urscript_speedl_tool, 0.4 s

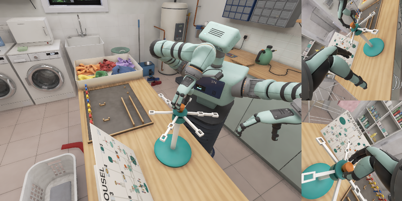R 129 350 433, -1 100 0, -75 -1 -66, 36, tips 12 15 105, 18 64 106, 3 64 106. L 332 339 285, 0 100 -1, 97 0 -22, 81, tips 13 10 103, 18 -89 104, 3 -90 105. Base. Camera 647, 1 60 80, 100 -2 0

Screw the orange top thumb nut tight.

speedl(in_tool([0.001, -0.004, -0.002, 0.00, 0.00, -2.06]), a=5) # right
rq_move(143) # right
set_thumb([0.000, 0.000, 0.000]) # right
set_index([-0.002, -0.003, 0.000]) # right
set_middle([0.000, 0.000, 0.000]) # right
speedl(in_tool([-0.001, 0.001, 0.001, 0.00, 0.00, 0.00]), a=5) # left
rq_move(0) # left
set_thumb([0.000, 0.000, 0.000]) # left
set_index([0.000, 0.000, 0.000]) # left
set_middle([0.000, 0.000, 0.000]) # left
set_base([0.000, 0.000, 0.000])
